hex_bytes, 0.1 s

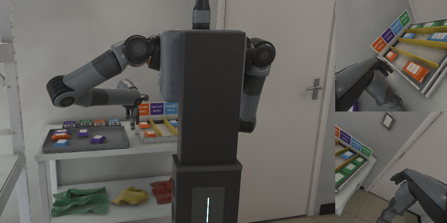R 391 259 1530, 0 100 0, -10 0 99, 96, tips 17 -13 122, 29 106 123, 6 107 125, -18 107 121. L -157 428 1463, 0 100 0, -3 0 -100, 71, tips 17 -4 124, 28 -91 125, 6 -91 125, -13 -40 67. Base. Camera 511, 0 24 97, 100 -2 0

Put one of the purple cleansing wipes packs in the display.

8008008008008008000008008008008008008008008008008008008006E586680080280485D426800800800800800800800800800800800800800800800
